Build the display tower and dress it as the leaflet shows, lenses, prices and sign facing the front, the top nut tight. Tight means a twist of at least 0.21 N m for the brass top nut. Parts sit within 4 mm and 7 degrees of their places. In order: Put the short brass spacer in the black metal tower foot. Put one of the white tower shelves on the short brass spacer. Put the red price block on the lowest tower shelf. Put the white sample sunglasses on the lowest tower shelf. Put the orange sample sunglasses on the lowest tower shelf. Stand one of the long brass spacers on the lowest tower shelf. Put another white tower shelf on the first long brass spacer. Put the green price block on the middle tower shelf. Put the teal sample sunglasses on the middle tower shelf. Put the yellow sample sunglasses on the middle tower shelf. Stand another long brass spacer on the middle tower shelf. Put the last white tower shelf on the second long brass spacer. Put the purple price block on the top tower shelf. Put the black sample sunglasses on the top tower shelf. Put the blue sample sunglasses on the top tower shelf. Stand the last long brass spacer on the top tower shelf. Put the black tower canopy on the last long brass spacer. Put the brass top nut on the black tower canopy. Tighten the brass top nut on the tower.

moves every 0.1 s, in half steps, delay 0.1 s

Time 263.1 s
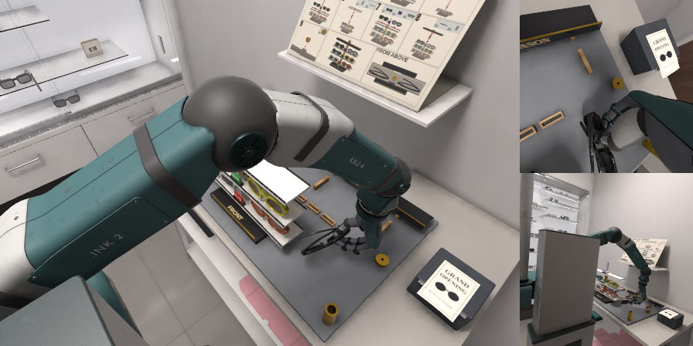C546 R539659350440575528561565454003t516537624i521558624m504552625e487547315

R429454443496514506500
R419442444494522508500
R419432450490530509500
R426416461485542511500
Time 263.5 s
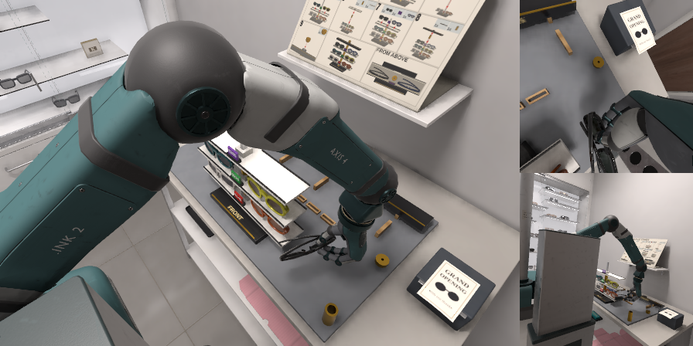C546 R525649339441574532553565446003t516537624i521558624m504552625e479531309

R436404472481554512500
R450398481475560514500
R460398486471562514500
R472404497468560512500
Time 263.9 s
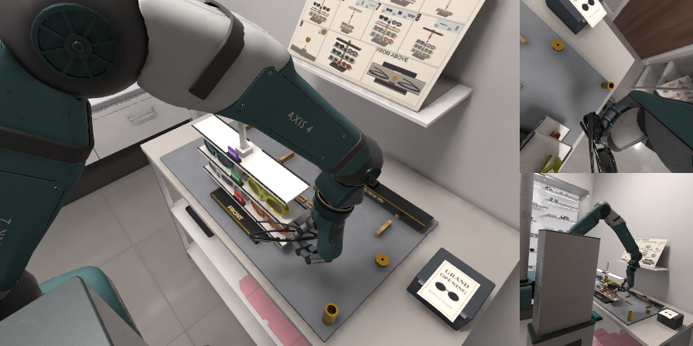C546 R512630333450575543523560423003t516537624i521558624m504552625e466516303

R479410507468556510500
R485418513467548509500
R488430516470542505500
R494450513476530504500
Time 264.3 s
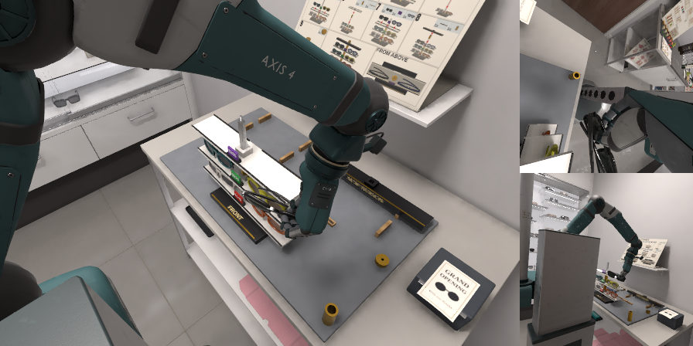C546 R507611334464582543484540410003t516537624i521558624m504552625e458511302

R496468508484518503500
R501484502492508502500
hold
hold
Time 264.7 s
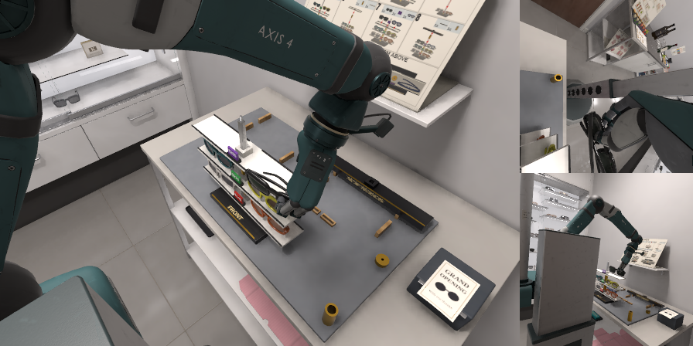C546 R506603336469587538469529409003t516537624i521558624m504552625e457511303

hold
R500500500
B506500500
B518500500
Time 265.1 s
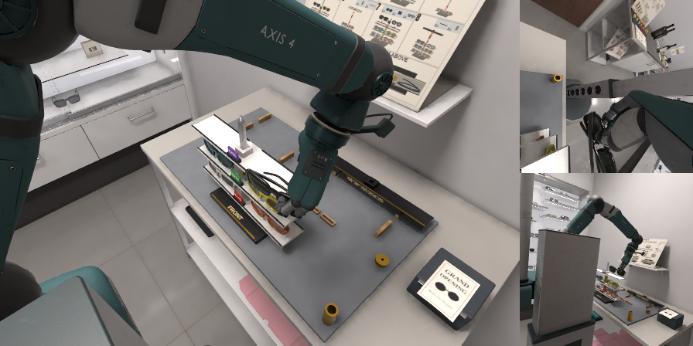C546 R506603336469587538469529409003t516537624i521558624m504552625e457511303

B530500501
B541500501
B550500501
B558500501
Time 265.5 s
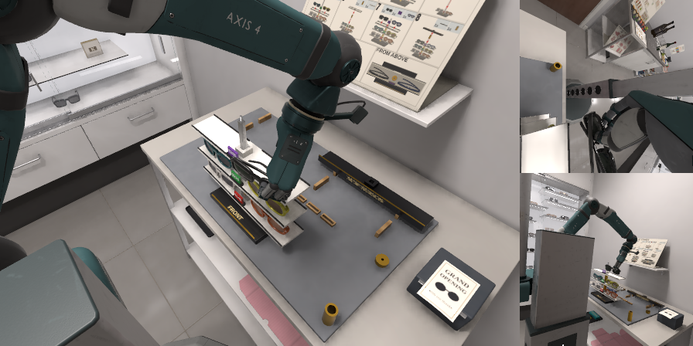C546 R497603347469587538469529409003t516537624i521558624m504552625e450511312

B562500502
B564500502
B564500501
B561500501
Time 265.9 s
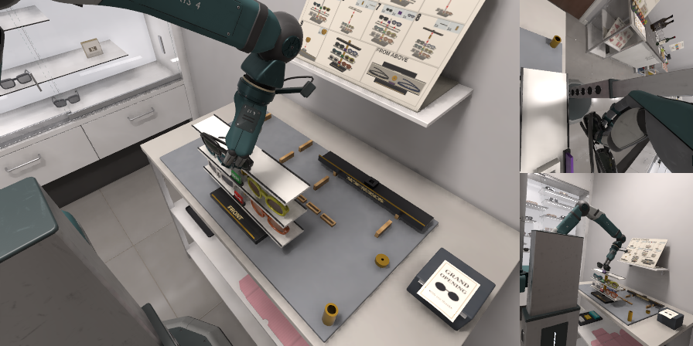C546 R479603367468587538469529409003t516537624i521558624m504552625e432511332

B556500501
B548500501
B537500501
B525500501
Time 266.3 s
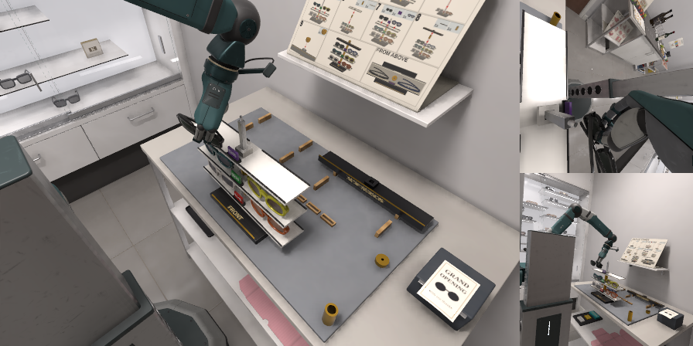C546 R463603385468587538470528409003t516537624i521558624m504552625e416511351

B513500500
hold
hold
hold
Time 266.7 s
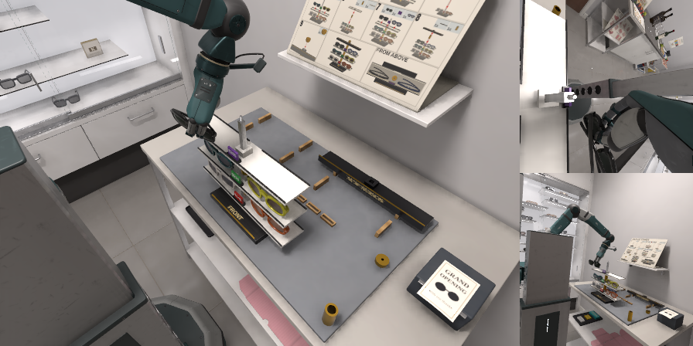C546 R460603389468587538470529409003t516537624i521558624m504552625e412511356

Rt498505499i500499500
hold
hold
hold
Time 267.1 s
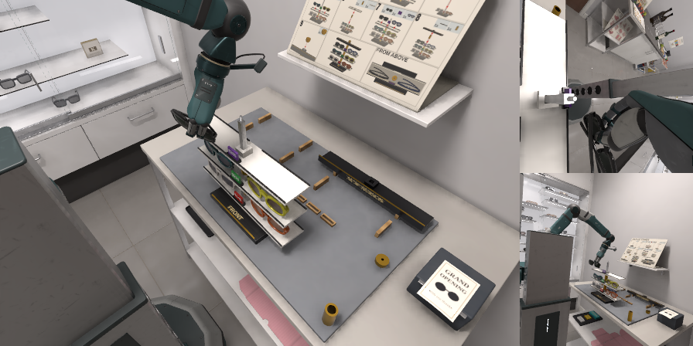C546 R461603388468587538470529409004t515537624i521558625m504552625e412511356

hold
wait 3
R508502512494506500500
R516506524486514502500
R522510537476522504500
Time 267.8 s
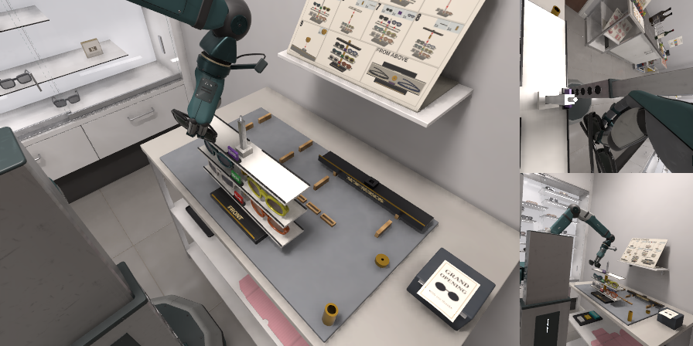C546 R461603389469588537468527409004t515537624i521558625m504552625e413512357

R529512543472524503500
R524510534477520501500
R515508520485514500500
R509502508494508500500
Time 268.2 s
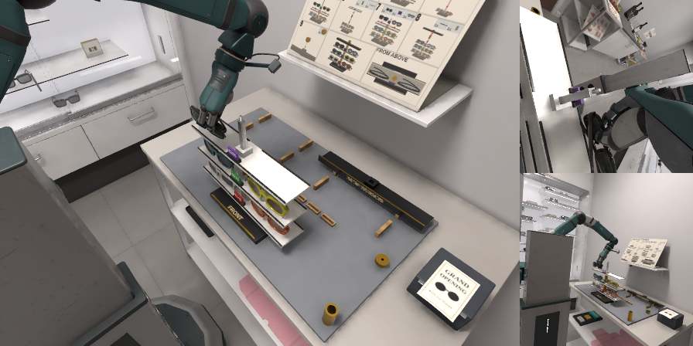C546 R467606397472593525454510412004t515537624i521558625m504552625e421521365

R505500503497504499500
hold
Rt499506498i500497499
hold
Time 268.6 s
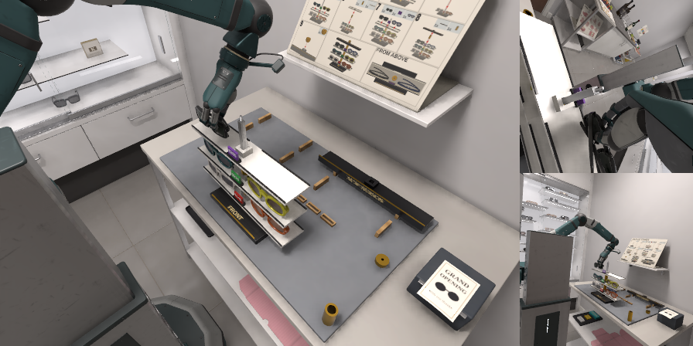C546 R468606398474594523450507414004t515537624i521558625m504552625e423523367

hold
R502506499501498502500
R504512499499498504500
R504518499
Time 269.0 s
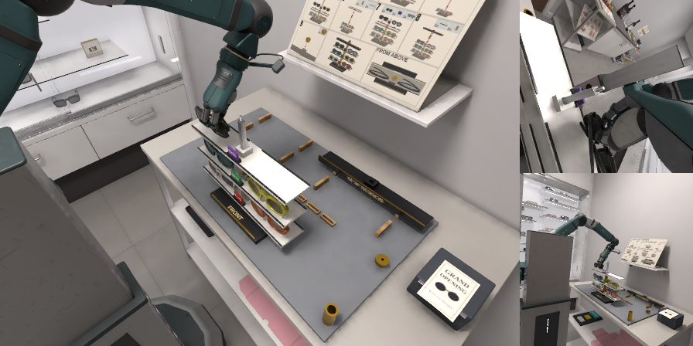C546 R468607398473593523451507413003t515537624i522558624m504552625e423523367

R502520499
R499518498
R497514499
R500510500
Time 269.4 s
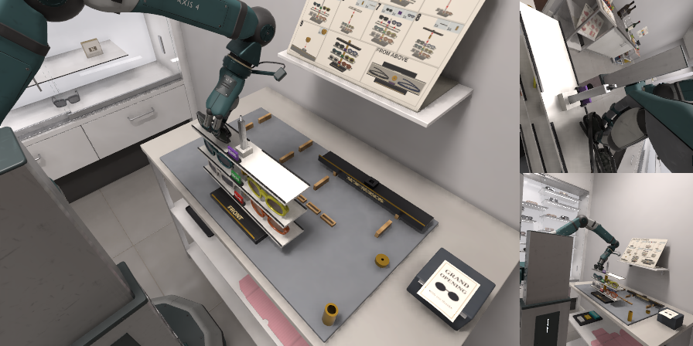C546 R468611398471593523451506413003t515537624i522558624m504552625e425525368

R500508500
R500504500
hold
hold
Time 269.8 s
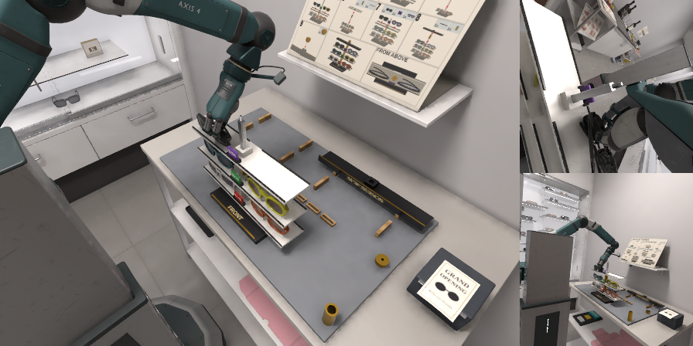C546 R468612398471593522451506413003t515537624i522558624m504552625e425526368

Rt499503499i500499500m500498499
Rt499500500i500499500m500499500
Rt500498500i500502500m500502500
Rt500497500i500503500m500503500
hold
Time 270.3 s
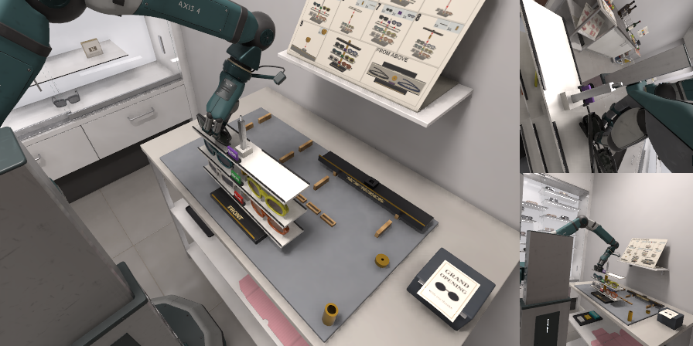C546 R468612398471593523451506413006t515535624i522559625m504553625e425526368

Rt500499500i500501500m500503500
R500494500i500498500m500505500
R497486499i500499500m500505500
R497474497
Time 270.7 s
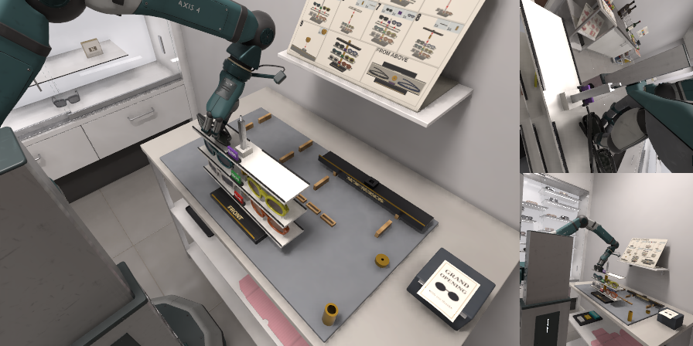C546 R468611398472593523451506413010t515534624i522560625m504558625e425526368

R497466499i500501501
R508464506t500495500i500505501m500505500
R525468519501500496500m500505500
R545484536501502491500
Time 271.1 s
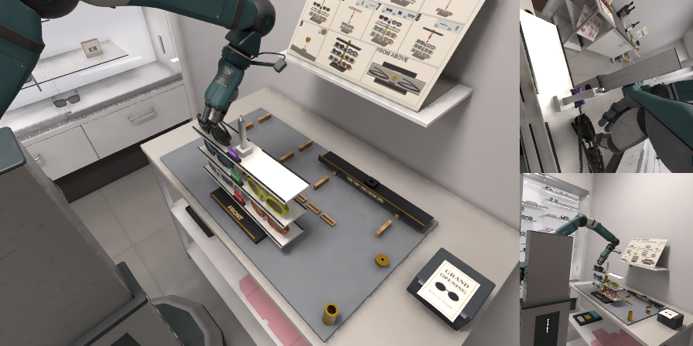C546 R469604399472593523451506413016t515531624i522562626m504563625e424524367

R562510549503504489500
R574540554505506484500
R580564552507508481500
R577582544507508481500
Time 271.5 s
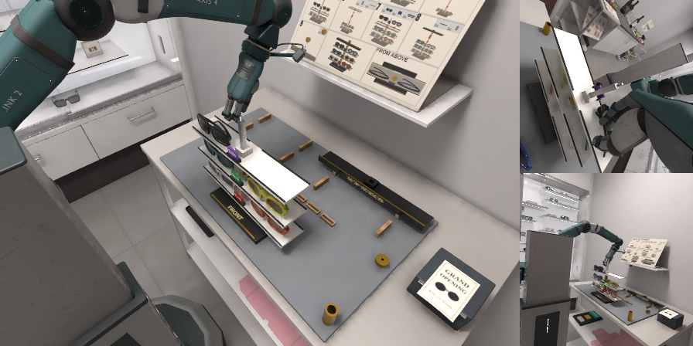C546 R483608409482595526449513415021t515529624i522565626m504565625e430534372

R571594538508508480500
R559604525510510478500
R543614509512510477500
R528614497512510477500
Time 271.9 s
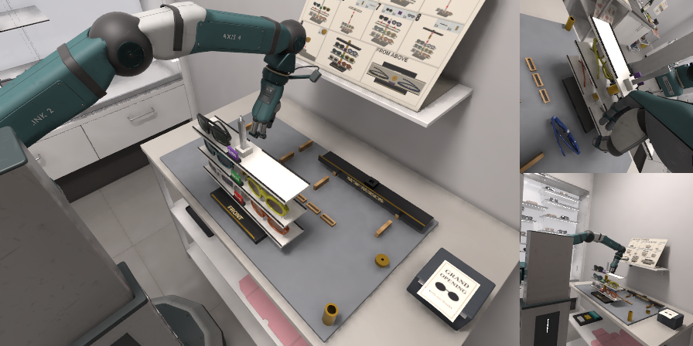C546 R498629416497595532446525420021t515529624i522565626m504565625e439551377

R518608490512510477500
R509586489509508482500
R504558492506506487500
R501534496504504492500
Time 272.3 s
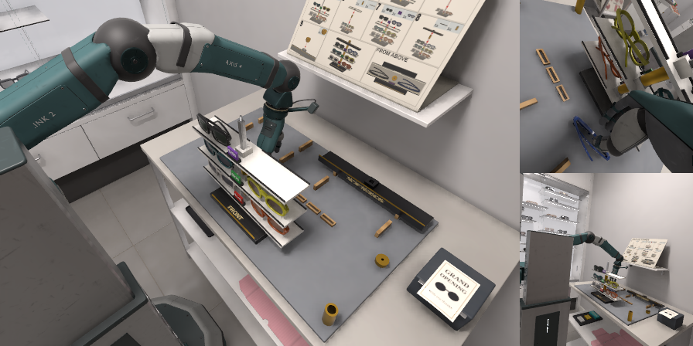C546 R502650415512592538445538425021t515529624i522565626m504565625e440553376

R499516498
hold
hold
R500500500
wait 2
R501510502
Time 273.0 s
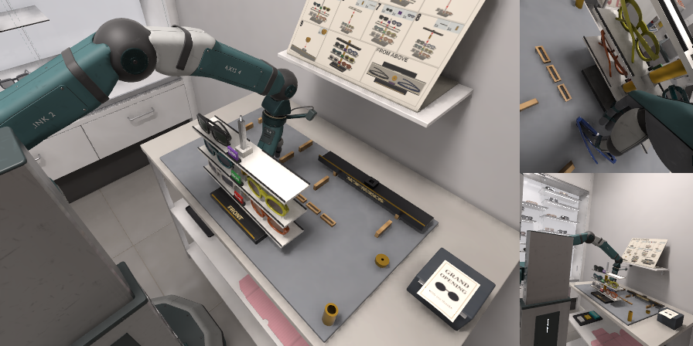C546 R502653415514591539445540426021t515529624i522565626m504565625e440553376

R499522503502498499500
R499534503
R500540500500500500500
R500538500
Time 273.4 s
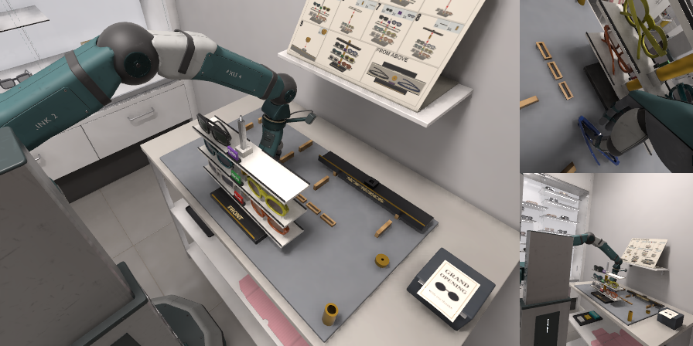C546 R502657415514591539446540426021t515529624i522565626m504565625e441555376

R500534500
R500524500
R500516500
hold
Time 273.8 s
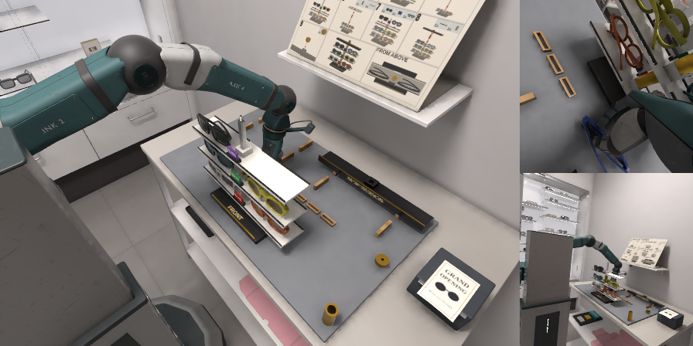C546 R502665415514591539446540426021t515529624i522565626m504565625e442560377

hold
Rt500505500i499494500m500495500
hold
R499502498t500505500i500493500m500495500
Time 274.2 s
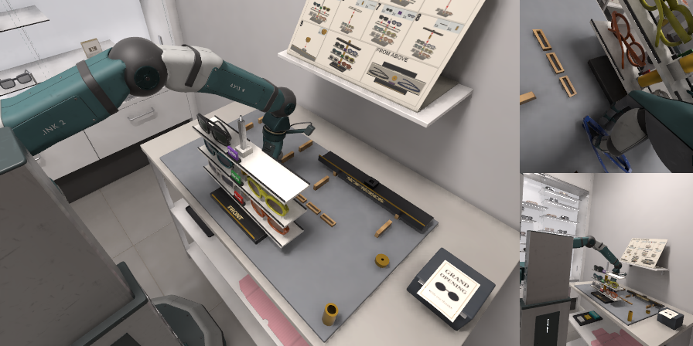C546 R502666415514591539446540426020t515529624i521564626m504564625e442561377

Rt500504500i500493499m500495500
R500500500t500504500i500493499m500495500
Rt500499500i500499500m500495500
Rm500495500
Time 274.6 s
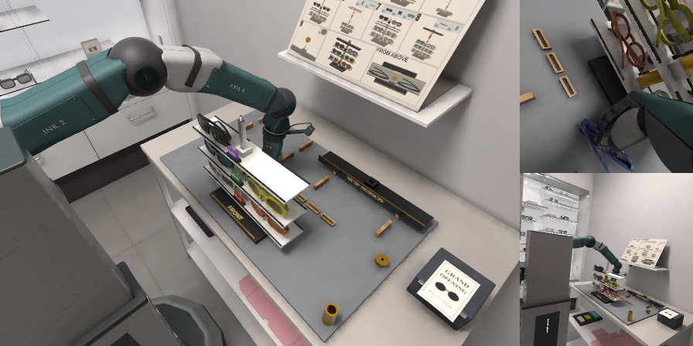C546 R502666415514591539446540426007t515535625i521555625m504558625e442561377

Rt500503499i500498499m500500499
Rt500508498i500495498m500500499
Rt501511498i500494498m500500499
Rt501508498m500498499
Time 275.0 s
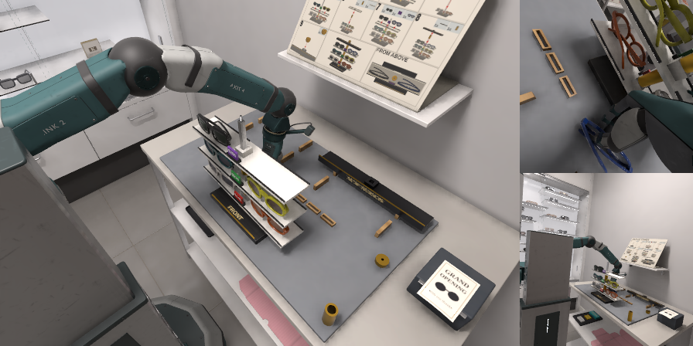C546 R502666415514591539446540426005t515535624i521554625m504556625e442561377

Rt501506498m500497498
R500502500i499494498m500496498
hold
Rm500497499
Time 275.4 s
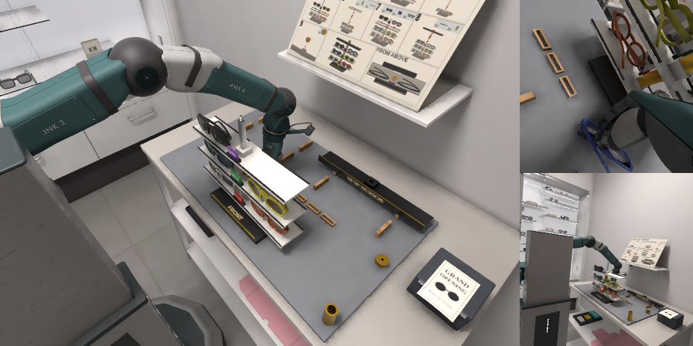C546 R502666415514591539446540426003t515537624i522554625m504556624e442561377

hold
hold
hold
R500490500
R498476501
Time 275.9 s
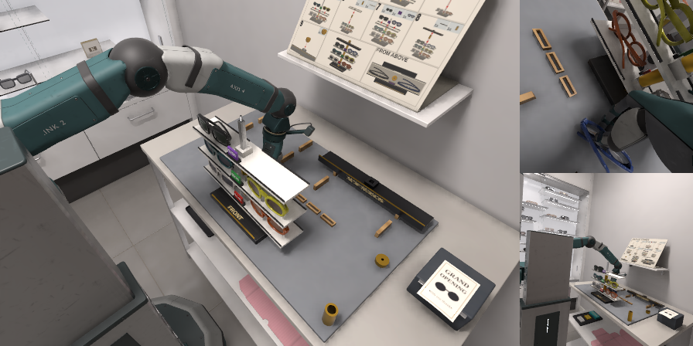C546 R502666415514591539446540426003t515536624i521553625m504555624e442561377

R498462501
R497450499t501507498m500499499
R497428499497500503500
R496408501496502506500
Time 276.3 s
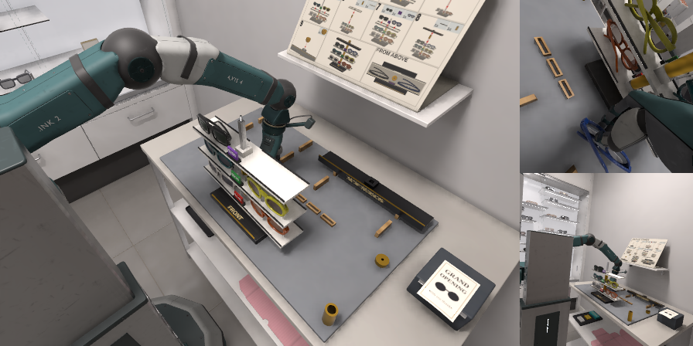C546 R502659415515591539446540426003t515536624i521553625m504555624e441556376

R492396502492502509500
R487390500491502511500
R486390494490504514500
R480392490488504514500
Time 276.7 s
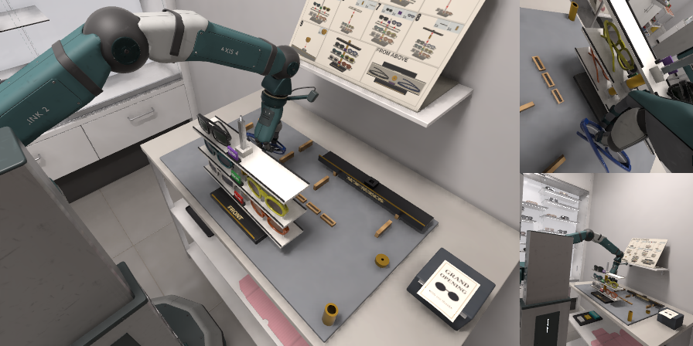C546 R500637415510593535443534425003t515536624i521553625m504555624e438548375

R474402483488504514500
R472414479488504514500
R477436480491504511500
R484460484492504509500
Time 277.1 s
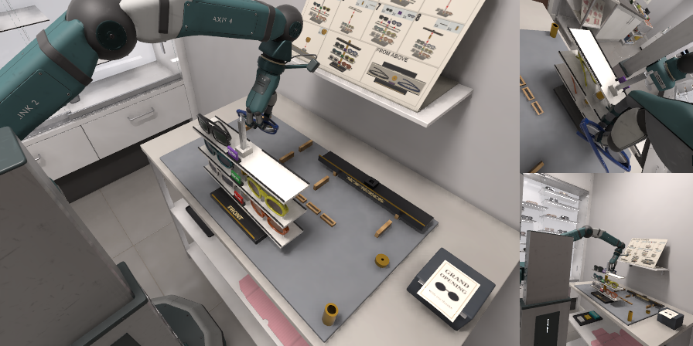C546 R495616412501596527437522425003t515536624i521553625m504555624e435542374

R491482490
hold
R500500500
hold
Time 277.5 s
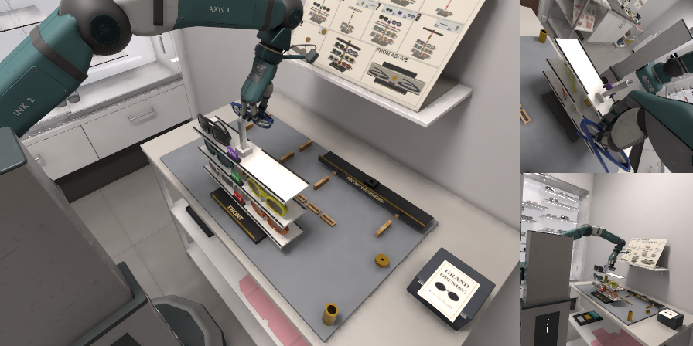C546 R492610410498597524435517426003t515536624i521553625m504555624e434540373

B499500500
B492500500
Rm501499500 B478500500
B463500500
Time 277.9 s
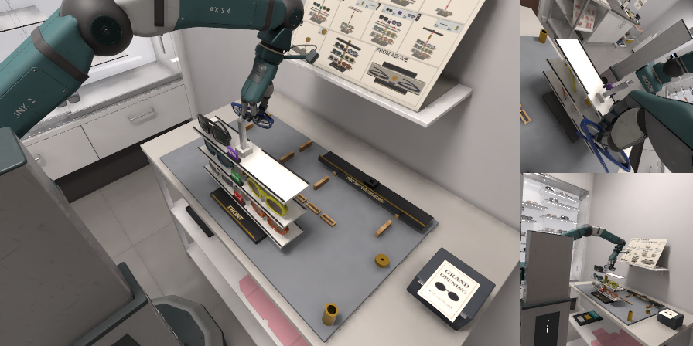C546 R493611409498597523435517425003t515536624i521553625m504555624e435540373

B451500499
B445500499
B445500499
B449500499
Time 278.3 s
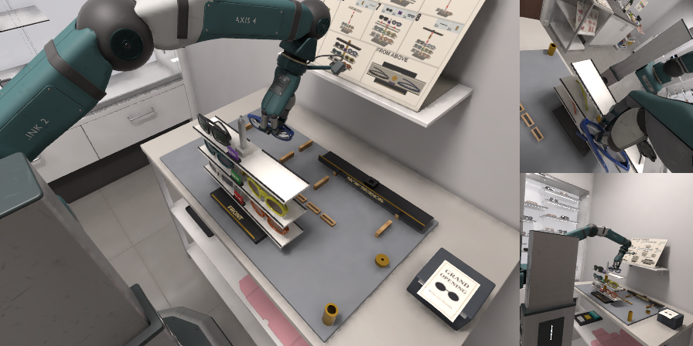C546 R506611394498597524435517426003t515536624i521553625m505556625e448540358

B458500499
B471500500
B487500500
hold
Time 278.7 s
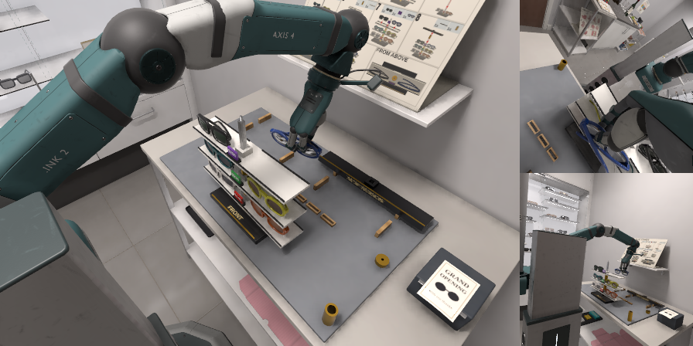C546 R519611380498597524435517426003t515536624i521553625m505556625e460540344

hold
hold
hold
hold
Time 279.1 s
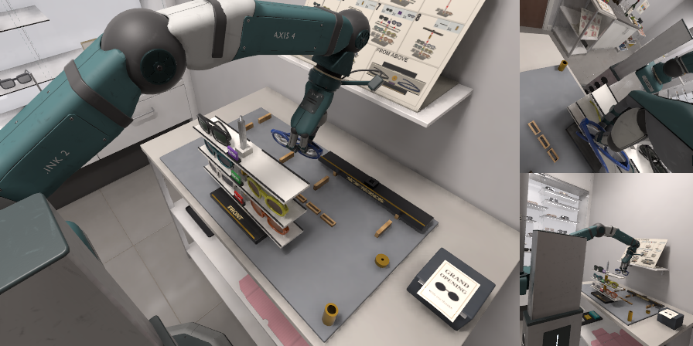C546 R518611380498597524435517426003t515536624i521553625m505556625e461540344

hold
hold
hold
R490488489497502503500
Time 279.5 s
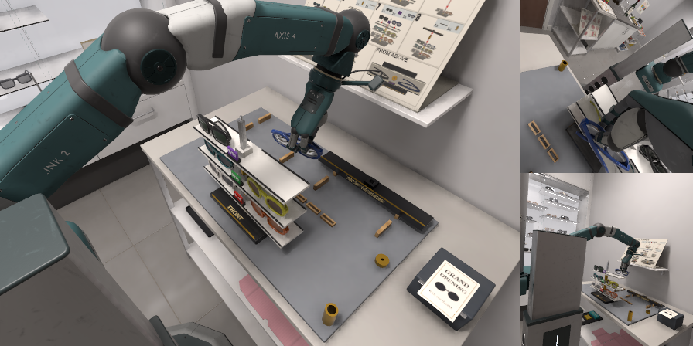C546 R518611380498597524435517426003t515536624i521553625m505556625e461540344

R479478473493506504500
R463470455490510507500
R449468441487514511500
R444480436485516511500
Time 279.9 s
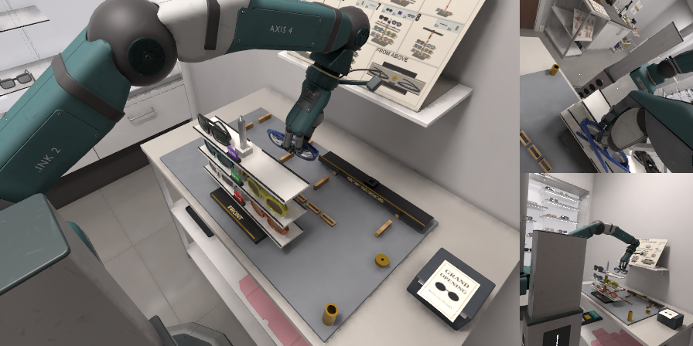C546 R514607374496598520432512428003t515536624i521553625m505556625e458535341

R442496439485514511500
R454504454488510508500
R470506472492508507500
R486504488495504504500
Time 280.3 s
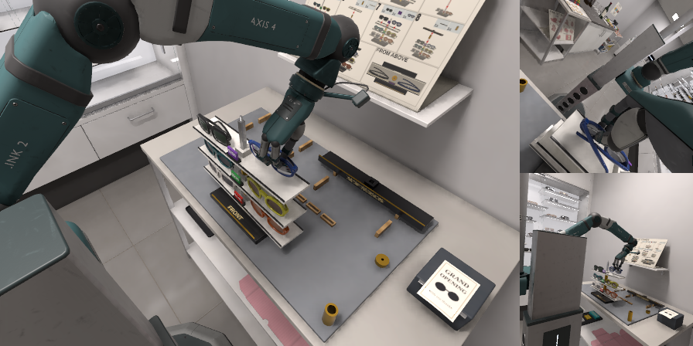C546 R502605362491599511424500435003t515536624i521553625m505556625e453525335

R494502496
R497500499
R497500499498500501500
hold
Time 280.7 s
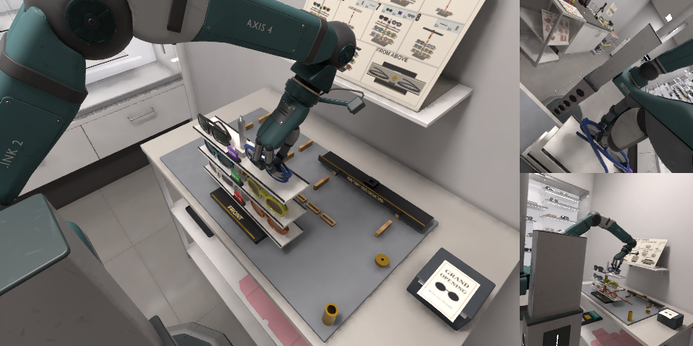C546 R500605360489599509423498436003t515536624i521553625m505556625e452524335

hold
R502508499499500504500
R503516497498498507500
R503520497
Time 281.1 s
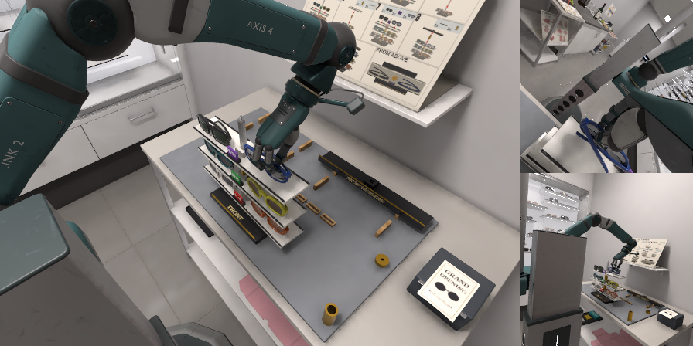C546 R500606360488599508423496436003t515536624i521553625m505556625e453525335

R501520497
R499518498
R500514500
R500510500
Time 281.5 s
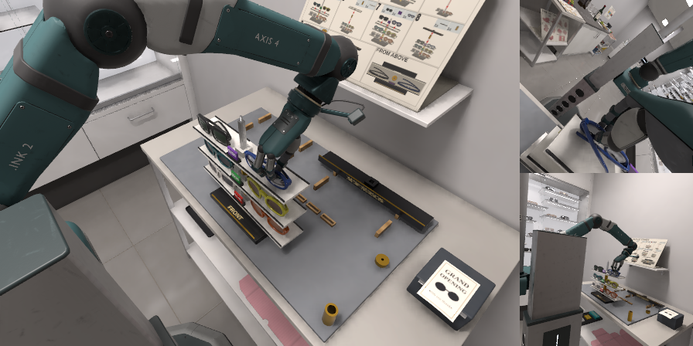C546 R500610359486599508423494436003t515536624i521553625m505556625e455528336

R500508500
hold
hold
hold
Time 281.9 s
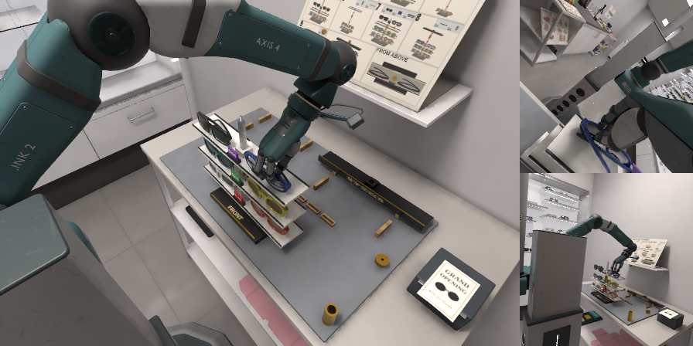C546 R500612359486599508423494436003t515536624i521553625m505556625e455528336

R500500500500500500500t501503499i500497499m500499500
Rt501500500i500499500m500499500
Rt500498500i500502500m500502500
Rt500497500i500503500m500504500
Rm500503500
hold
R500496500
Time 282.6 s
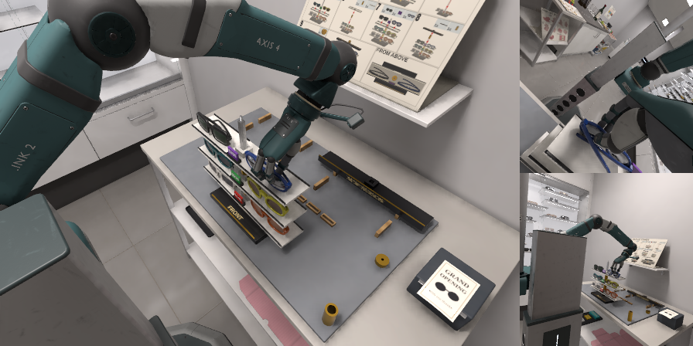C546 R500612359486599508423494436009t515533624i521556625m505559625e455528336

R497488499
R497480497
R497472499t500501500i500503500m500501500
R499472498t500489500i500515500m500512500
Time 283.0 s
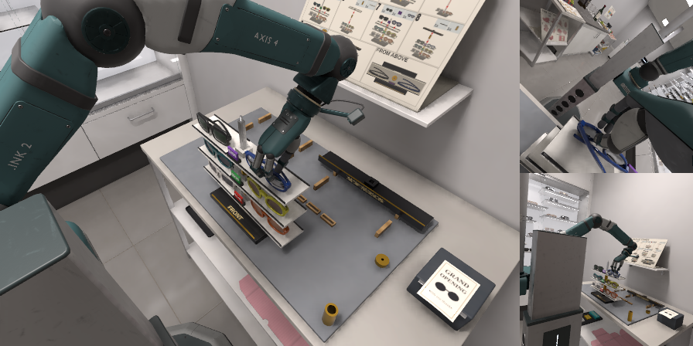C546 R500609359486599508423494436010t515533624i521557625m505559625e454527335

R500476500t500483500i500520500m500515500
R500484500m500516500
hold
Rt500497500
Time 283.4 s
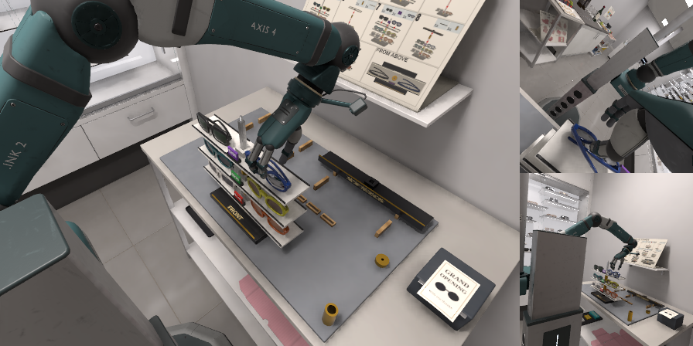C546 R500604359486599508423494436042t515518624i521576625m505575625e453525335

hold
hold
B496500500
B486500500
B471500501
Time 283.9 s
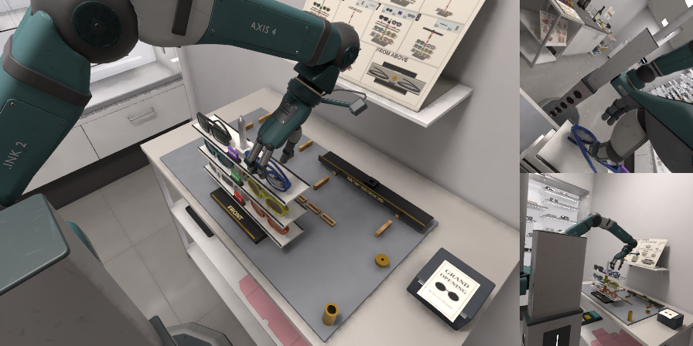C546 R500604359486599508423494436046t515516624i521577625m505577625e454525334

B457500501
B447500501
B443500501
B442500502
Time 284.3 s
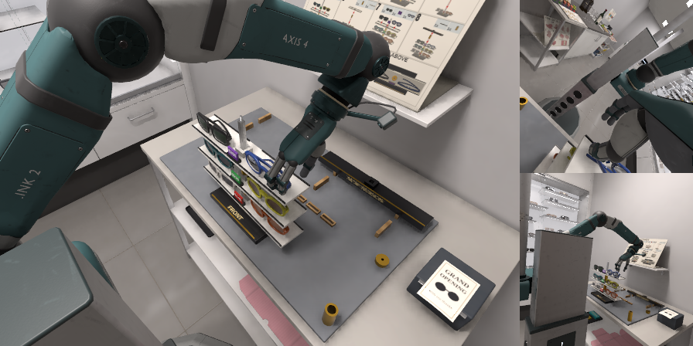C546 R511605346486599508423494436046t515516624i521577625m505578625e464525322

B446500502
B454500502
B467500501
B482500500
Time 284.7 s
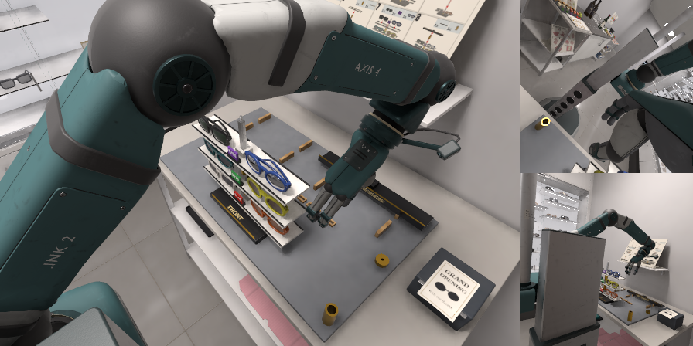C546 R527605329486599508424494436046t515516624i521577625m505578625e480525305

hold
hold
hold
hold
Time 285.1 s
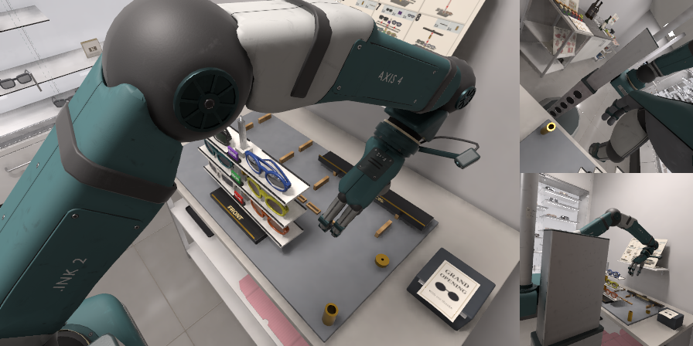C546 R529604326486599508424494436046t515516624i521577625m505578625e483525301

hold
hold
hold
hold
